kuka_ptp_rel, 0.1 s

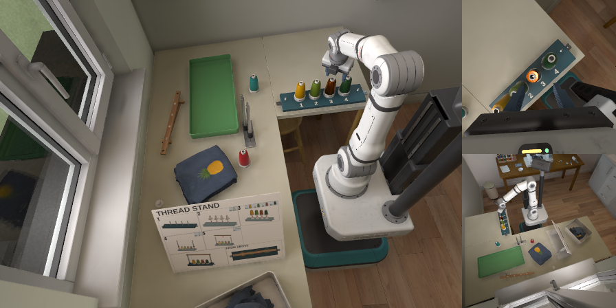R joints 88 -3 125 -14 46 50, 38 -397 965, -17 -22 -96, -78 63 -1, 59. Torso joints 374. Base. Camera 439 497 1907, 6 -52 -85, -99 7 -11

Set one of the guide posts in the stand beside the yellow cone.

PTP_REL {A1 -2.55, A2 -1.57, A3 0.51, A4 0.84, A5 0.59, A6 -2.31}
